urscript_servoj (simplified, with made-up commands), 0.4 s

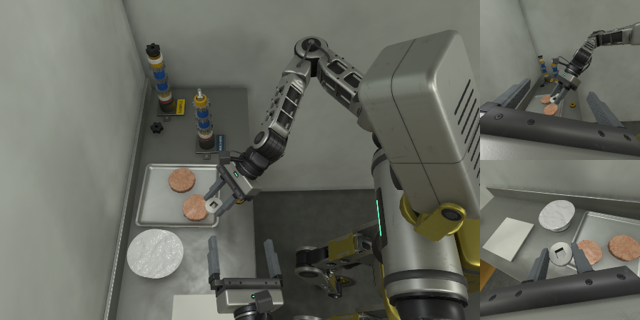R joints 89 53 -98 129 -135 47 55, 455 -77 131, 59 48 -65, 63 -78 0, 42. L joints 19 37 -7 132 -81 57 -53, 370 68 265, 25 -97 -7, -89 -20 -41, 110. Torso joints 374. Base. Camera 344 304 930, 6 -54 -84, -99 -11 0
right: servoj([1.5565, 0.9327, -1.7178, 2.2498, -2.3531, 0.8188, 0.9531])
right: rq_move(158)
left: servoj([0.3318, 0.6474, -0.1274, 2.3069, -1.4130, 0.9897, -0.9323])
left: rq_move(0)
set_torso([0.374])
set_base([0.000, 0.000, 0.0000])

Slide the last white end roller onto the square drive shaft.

right: servoj([1.6813, 1.0758, -1.6147, 2.2893, -2.2039, 1.0267, 1.0208])
right: rq_move(180)
left: servoj([0.3298, 0.6474, -0.1275, 2.3070, -1.4138, 0.9894, -0.9339])
